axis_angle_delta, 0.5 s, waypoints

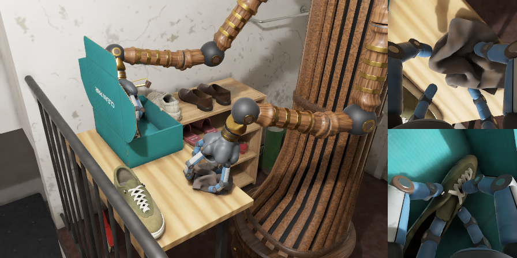R 714 -313 84, 11 53 -84, 96 18 23, 47, tips 0 -36 175, 40 -2 175, -3 30 174, -2 -1 174. L 592 53 40, 29 -31 -91, -96 -2 -30, 105, tips 0 65 178, 60 0 178, 0 -59 178, -61 0 178. Base. Camera 1120 840 777, -45 -73 -51, -85 52 1

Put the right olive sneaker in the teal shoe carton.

right position: 0.0 0.0 -0.7; rotation: -0.96 -0.02 -0.28 1.4; gripper: 3.3; thumb: -0.2 2.0 -1.0; index: -0.5 -0.2 -0.2; middle: -0.7 -1.2 -0.6; ring: 3.0 -0.9 -2.8
left position: 0.0 0.0 0.0; rotation: -0.01 -0.99 -0.16 0.3; gripper: 9.2; thumb: 0.0 -0.8 0.0; index: -0.6 0.0 0.0; middle: 0.0 0.5 0.1; ring: 0.5 0.0 0.1
base: 0.0 0.0 0.0
